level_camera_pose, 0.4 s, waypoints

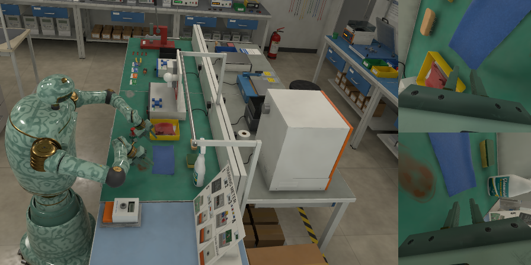R -154 1234 1378, 73 68 9, 68 -73 6, 24. L -165 1240 1628, 55 82 16, -70 56 -44, 27. Base. Camera 2107, 6 58 81, 100 -9 0
R462808595573568509568427506024 L459810657555582516430556456027 B500500500

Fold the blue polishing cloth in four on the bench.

R463803587575565509565424506024 L461808657543589516439542432031
